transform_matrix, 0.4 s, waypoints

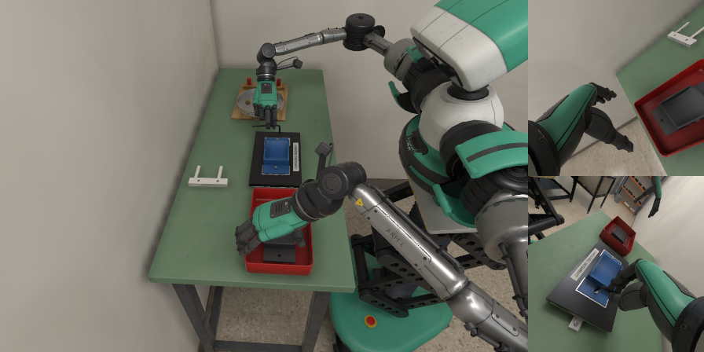R 493 -221 93, -2 11 -99, -4 99 11, 0, tips 15 38 124, 24 53 125, 5 54 125, -10 43 56, -22 42 51. L 464 278 169, 0 1 -100, -100 1 0, 96, tips 15 10 124, 21 -102 125, 4 -104 125, -12 -104 121, -28 -102 104. Base. Camera 448 622 695, 6 -70 -71, -100 -7 -2
right matrix: -0.999 -0.043 -0.018 0.493 -0.044 0.993 0.107 -0.221 0.014 0.107 -0.994 0.093; gripper: 0.000; thumb: 0.015 0.038 0.124; index: 0.024 0.053 0.125; middle: 0.005 0.054 0.125; ring: -0.010 0.043 0.056; little: -0.022 0.042 0.051
left matrix: -0.011 -1.000 0.004 0.464 -1.000 0.011 0.006 0.278 -0.006 -0.004 -1.000 0.169; gripper: 0.096; thumb: 0.015 0.010 0.124; index: 0.021 -0.102 0.125; middle: 0.004 -0.104 0.125; ring: -0.012 -0.104 0.121; little: -0.028 -0.102 0.104
base: 0.000 0.000 0.000

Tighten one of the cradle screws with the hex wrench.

right matrix: -0.556 -0.826 -0.098 0.476 -0.831 0.554 0.045 -0.200 0.017 0.106 -0.994 0.091; thumb: 0.017 0.054 0.118; index: 0.022 0.044 0.123; middle: 0.006 0.046 0.121; little: -0.022 0.042 0.052
left matrix: -0.011 -1.000 -0.003 0.464 -1.000 0.011 0.008 0.278 -0.008 0.003 -1.000 0.169; thumb: 0.015 0.011 0.124; index: 0.021 -0.103 0.126; middle: 0.004 -0.103 0.126; little: -0.028 -0.103 0.103
